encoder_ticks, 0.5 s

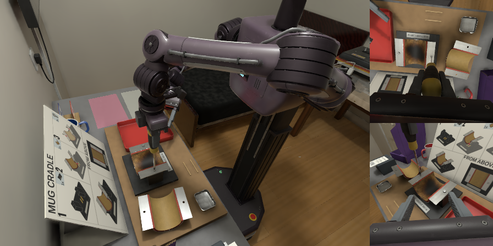R joints -14 45 -4 132 -41 -18 -132, 443 -100 168, 59 66 -46, 74 -67 -1, 70. L joints 120 14 -116 84 -76 31 158, 524 60 259, 0 0 -100, -1 100 0, 29. Torso joints 782. Base. Camera 666 485 735, -37 -64 -67, -90 44 8
1887,2562,2001,3552,1576,1847,552,70,3417,2209,733,3009,1188,2398,3844,29,782,0,0,2048

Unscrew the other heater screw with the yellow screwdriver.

1886,2562,2001,3552,1577,1848,551,70,3482,2074,680,2930,1245,2516,3629,0,783,0,0,2048
